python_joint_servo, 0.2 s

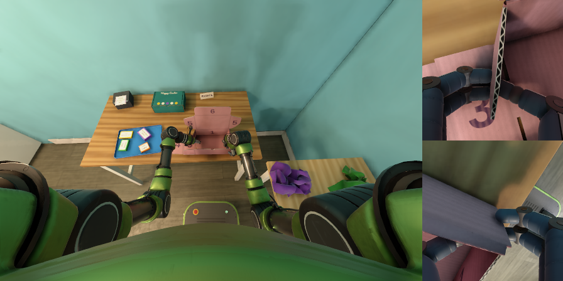R joints -12 -2 105 13 -71 157, 473 -119 31, -9 -7 -99, -82 -56 12, 13, tips 0 -20 128, 12 12 130, -12 8 129. L joints 0 5 87 47 -84 58, 569 119 8, 45 -16 -88, -34 -94 0, 0, tips 0 7 128, 12 -8 130, -12 -8 129. Torso joints 640. Base. Head 0 61. Camera 95 -1 848, 49 0 -87, 0 -100 0
right.servo_j([-0.214, -0.040, 1.826, 0.222, -1.245, 2.739])
right.gripper.move(0.013)
right.move_thumb(0.000, -0.020, 0.128)
right.move_index(0.012, 0.012, 0.130)
right.move_middle(-0.012, 0.008, 0.129)
left.servo_j([0.004, 0.083, 1.518, 0.825, -1.464, 1.007])
left.gripper.move(0.000)
left.move_thumb(0.000, 0.007, 0.128)
left.move_index(0.012, -0.008, 0.130)
left.move_middle(-0.012, -0.008, 0.129)
torso.move(0.640)
base.move(0.000, 0.000, 0.000)
head.move(0.000, 1.060)

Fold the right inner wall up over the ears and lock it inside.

right.servo_j([-0.217, -0.034, 1.815, 0.217, -1.242, 2.749])
right.gripper.move(0.000)
right.move_thumb(0.000, -0.014, 0.126)
right.move_index(0.012, 0.000, 0.122)
right.move_middle(-0.012, -0.001, 0.123)
left.servo_j([0.004, 0.086, 1.497, 0.830, -1.461, 1.000])
left.move_thumb(0.000, -0.001, 0.123)
left.move_index(0.012, -0.001, 0.127)
left.move_middle(-0.012, -0.001, 0.126)
head.move(-0.003, 1.060)
